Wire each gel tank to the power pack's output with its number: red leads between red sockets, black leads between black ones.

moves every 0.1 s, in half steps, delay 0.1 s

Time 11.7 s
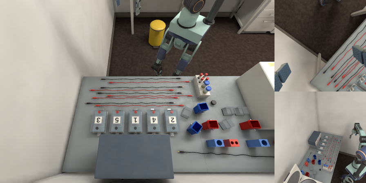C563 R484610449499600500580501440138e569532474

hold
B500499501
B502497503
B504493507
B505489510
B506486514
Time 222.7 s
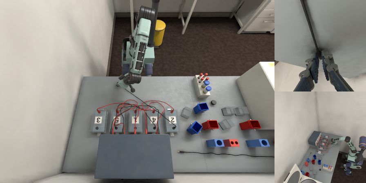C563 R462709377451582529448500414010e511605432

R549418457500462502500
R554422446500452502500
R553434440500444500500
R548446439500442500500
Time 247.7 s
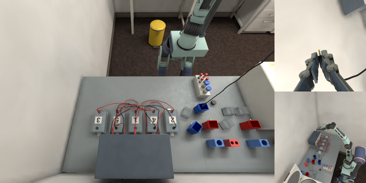C563 R571528318485557419511582556010e592551435

R485534600533508492500
R486538598535508492500
R488540593535510492500
R490544593539512489500
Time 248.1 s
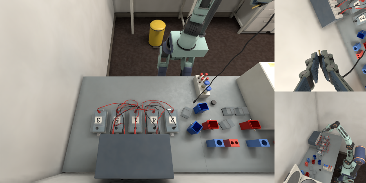C563 R568535340484575436519566572010e593550439

R491554589542514485500
R489570577545522480500
R487584565547532478500
R486596539545540476500
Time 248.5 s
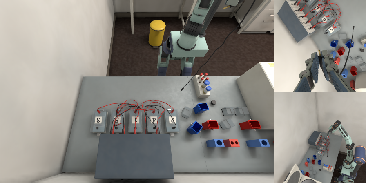C563 R566549357487593464539538584010e592551437

R485602519538546475500
R481606505533550478500
R476602504526552483500
R472596503516550489500
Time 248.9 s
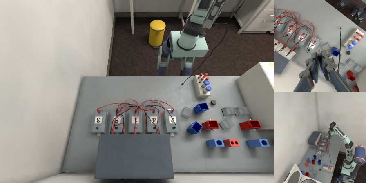C563 R562572360495600491571509569010e590551434

R468596503509552492500
R462596502507552495500
R458594501507552495500
R453594500506554497500
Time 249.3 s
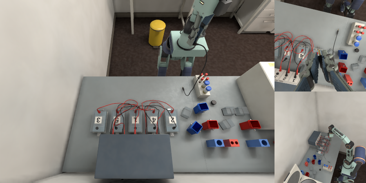C563 R554593360499600500593501537010e589551436

R453590500502552500500
R458574501498544500500
R464562500494538503500
R471548499491530506500
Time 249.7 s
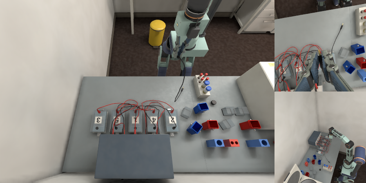C563 R545610360500600499600500503010e588551436

R480536499489522506500
R488518500490512504500
hold
R500500500
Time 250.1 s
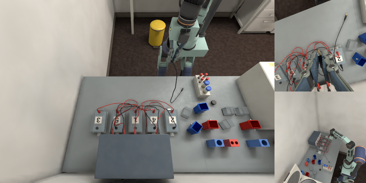C563 R542615360497600493600503492010e590551439

hold
hold
B500499500
B499496500
B498493500
